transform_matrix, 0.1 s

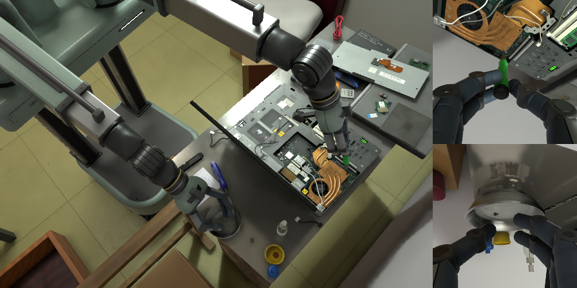R 681 -124 36, 70 10 -71, -15 99 -1, 20, tips 0 -19 146, 12 18 147, -12 18 147. L 826 174 133, 49 5 -87, -32 94 -13, 6, tips 0 11 145, 12 -11 146, -12 -13 146. Camera 864 -259 828, -36 32 -87, 78 62 -10
right matrix: -0.697 -0.147 0.702 0.681 -0.109 0.989 0.099 -0.124 -0.709 -0.008 -0.706 0.036; gripper: 0.020; thumb: 0.000 -0.019 0.146; index: 0.012 0.018 0.147; middle: -0.012 0.018 0.147
left matrix: -0.811 -0.324 0.487 0.826 -0.345 0.937 0.050 0.174 -0.472 -0.128 -0.872 0.133; gripper: 0.006; thumb: 0.000 0.011 0.145; index: 0.012 -0.011 0.146; middle: -0.012 -0.013 0.146

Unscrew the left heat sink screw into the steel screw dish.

right matrix: -0.697 -0.147 0.702 0.681 -0.109 0.989 0.099 -0.124 -0.708 -0.008 -0.706 0.036
left matrix: -0.824 0.301 0.479 0.829 0.299 0.951 -0.081 0.176 -0.480 0.076 -0.874 0.133; gripper: 0.000; thumb: 0.000 -0.004 0.138; index: 0.012 -0.001 0.142; middle: -0.012 0.000 0.141
